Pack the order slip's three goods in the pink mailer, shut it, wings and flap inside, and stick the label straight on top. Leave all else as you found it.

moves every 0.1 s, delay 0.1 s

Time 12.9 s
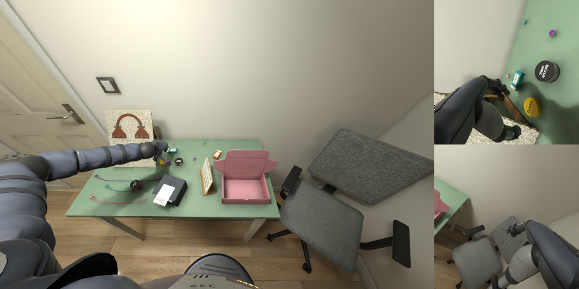C547 R632548282500600500514500599096t515488623i523606624m506606625r490540567l478539560e619523183 L421659378458589518461500408063t515492624i524414625m506414625r490460566l479461560e385574295 E508547

L500502500
L501513500
L501524500e509510506
L501527501
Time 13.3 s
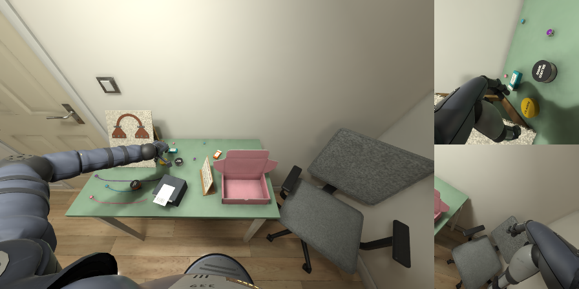C547 R632548282500600500514500599096t515488623i523606624m506606625r490540567l478539560e619523183 L421663378458589518461500408063t515492624i524414625m506414625r490460566l479461560e386576296 E508547

L501525501
L500522499
L500516500t500495500i500505500m500505500
L500509500
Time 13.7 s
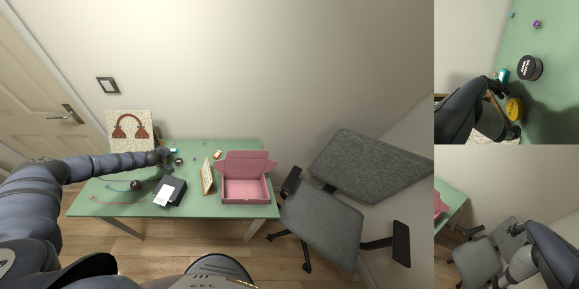C547 R632548282500600500514500599096t515488623i523606624m506606625r490540567l478539560e619523183 L421673378458589518461500408063t515492624i524414625m506415625r490460566l479461560e390581297 E508547

L500504500t500495500i500505500m501505500
Lt500496500i500505500m501505500
Lt500496500i500505500m500505500
Lt500496500i500505500m500505500
